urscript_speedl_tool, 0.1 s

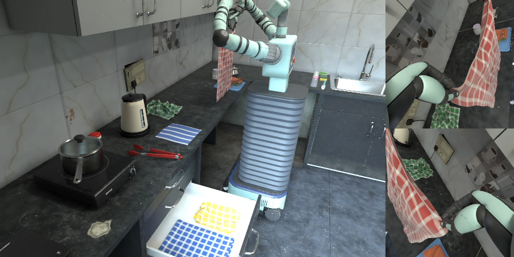R 300 259 2140, 16 98 -7, -99 16 4, 0, tips 13 36 103, 18 46 105, 4 45 104. L 181 260 1880, 15 99 -8, 48 -14 -86, 0, tips 15 -38 103, 18 -46 106, 4 -46 105. Base. Camera 1597, 1 45 89, 100 -2 0

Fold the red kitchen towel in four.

speedl(in_tool([-0.016, -0.005, 0.002, 0.00, 0.00, 0.00]), a=5) # right
rq_move(255) # right
set_thumb([0.000, 0.000, 0.000]) # right
set_index([0.000, 0.000, 0.000]) # right
set_middle([0.000, 0.000, 0.000]) # right
speedl(in_tool([0.013, -0.010, -0.002, 0.00, 0.00, 0.00]), a=5) # left
rq_move(254) # left
set_thumb([0.000, 0.000, 0.000]) # left
set_index([0.000, 0.000, 0.000]) # left
set_middle([0.000, 0.000, 0.000]) # left
set_base([0.000, 0.000, 0.00])
